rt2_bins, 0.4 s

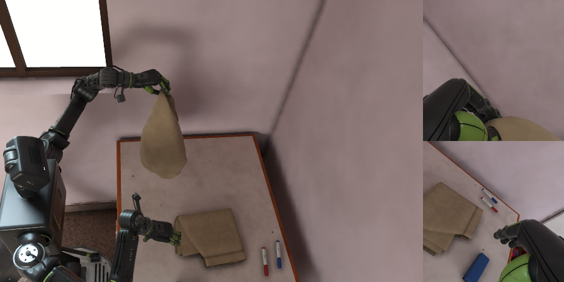R 476 -152 339, 0 0 -100, 100 0 0, 96, tips 15 -12 123, 21 106 124, 4 106 125, -13 107 122, -28 104 102. L 519 307 650, 64 5 -77, -76 -6 -64, 1, tips 15 -37 125, 22 -52 126, 4 -53 127, -12 -47 122, -28 -49 109. Base. Camera 399 -751 1673, 20 61 -77, 98 -16 13

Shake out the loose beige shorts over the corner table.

0 128 128 128 128 128 128 0 128 128 128 128 128 128 128 128 128 128 128 128 128 128 128 128 128 128 128 128 128 255 128 128 128 128 128 128 128 128 128 128 128 128 128 128 128 128 128 128
